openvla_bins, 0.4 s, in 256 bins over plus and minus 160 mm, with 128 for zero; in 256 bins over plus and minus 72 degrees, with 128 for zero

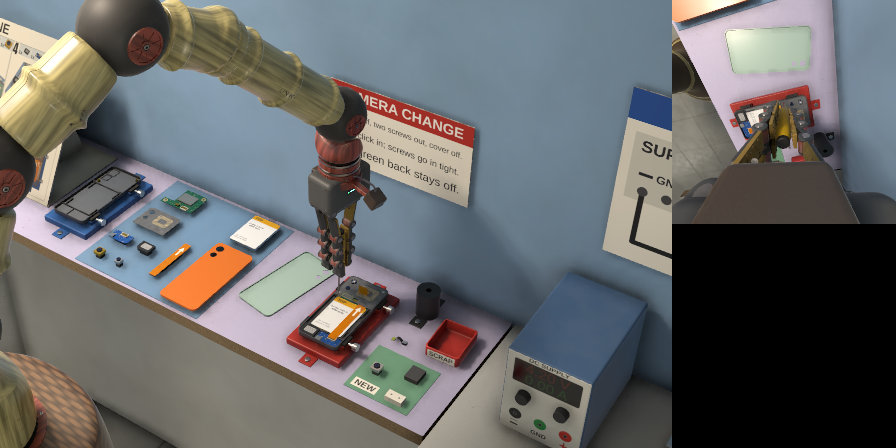R 6 55 1817, 0 78 62, 71 -44 55, 15. Camera 1280, 0 -78 -62

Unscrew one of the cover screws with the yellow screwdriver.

128 129 127 129 62 75 0
